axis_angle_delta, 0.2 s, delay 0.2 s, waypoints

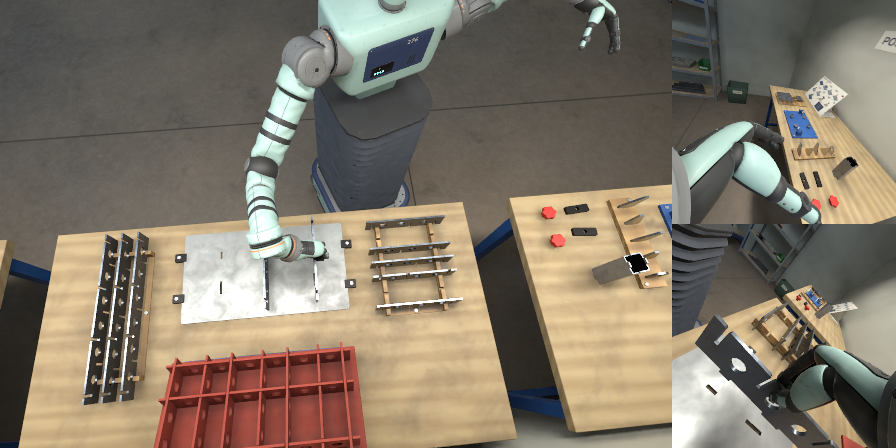R 460 -404 113, 0 1 -100, 35 94 1, 1, tips 13 33 104, 17 46 105, 3 46 105. L 361 364 418, 77 -32 -55, -22 -95 24, 81, tips 13 10 103, 18 -89 104, 3 -89 105. Base. Camera 737 -469 1069, -33 15 -93, 41 91 0

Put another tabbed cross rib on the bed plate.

right position: 0.0 0.1 -3.8; rotation: -0.95 0.29 0.14 0.5; gripper: 0.0; thumb: 0.1 1.2 -0.5; index: 0.0 -0.9 -0.4; middle: 0.0 -0.5 -0.2
left position: 0.0 0.1 0.0; rotation: 0.15 0.75 0.65 0.1
base: 0.0 0.0 0.0
